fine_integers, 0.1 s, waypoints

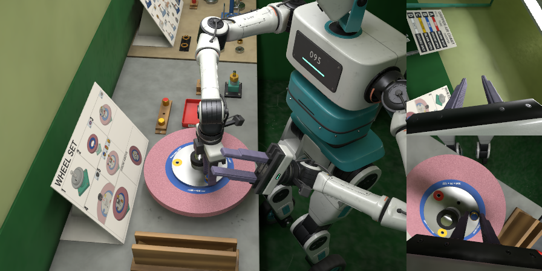R 502 41 127, 0 0 -100, 17 99 0, 33. L 549 183 362, 87 -23 43, -45 -4 89, 45. Base. Camera 881 729 1102, -32 -62 -71, -89 46 1
50165,4059,12666,-2705,-31296,-34,3340,54886,18277,36178,10245,6722,13021,4507,0,0,0

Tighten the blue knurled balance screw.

50146,4065,12622,4811,-31037,-32,3340,54861,18333,36182,10192,6742,13055,4507,0,-1,-1
